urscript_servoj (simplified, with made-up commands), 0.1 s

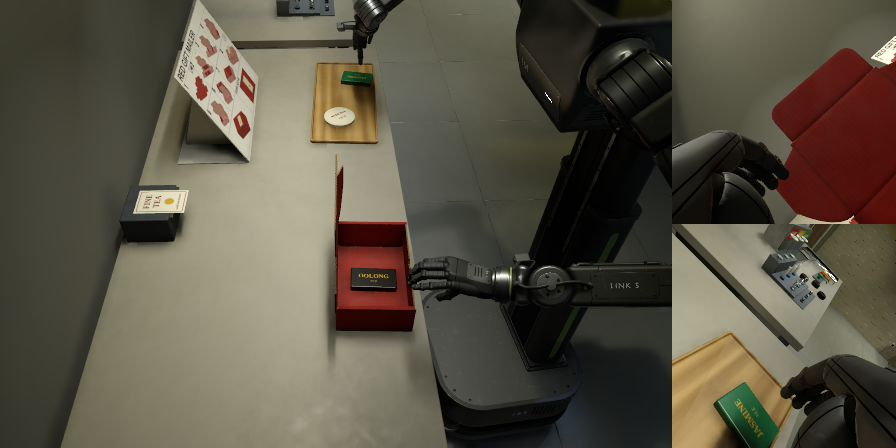R joints 56 88 -89 96 46 -72 121, 358 -596 141, 0 0 -100, -5 -100 0, 72, tips 13 -3 105, 18 82 106, 3 82 106, -10 82 102, -23 82 89. L joints -45 50 13 124 -10 4 54, 396 299 192, 62 -25 -74, -69 28 -67, 60, tips 12 -3 104, 17 -75 105, 3 -75 105, -10 -76 102, -23 -77 91. Torso joints 822. Base. Camera 656 892 991, -11 -69 -72, -99 15 1
right: servoj([0.9781, 1.5274, -1.5574, 1.6835, 0.8077, -1.2522, 2.1047])
right: rq_move(27)
right: set_thumb([0.013, -0.003, 0.105])
right: set_index([0.018, 0.082, 0.106])
right: set_middle([0.003, 0.082, 0.106])
right: set_ring([-0.010, 0.082, 0.102])
right: set_little([-0.023, 0.082, 0.089])
left: servoj([-0.7921, 0.8694, 0.2198, 2.1565, -0.1818, 0.0706, 0.9402])
left: rq_move(65)
left: set_thumb([0.012, -0.003, 0.104])
left: set_index([0.017, -0.075, 0.105])
left: set_middle([0.003, -0.075, 0.105])
left: set_ring([-0.010, -0.076, 0.102])
left: set_little([-0.023, -0.077, 0.091])
set_torso([0.822])
set_base([0.000, 0.000, 0.0000])

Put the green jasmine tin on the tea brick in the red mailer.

right: servoj([0.9823, 1.4675, -1.5275, 1.4193, 0.9319, -1.2608, 2.0766])
left: set_middle([0.003, -0.076, 0.105])
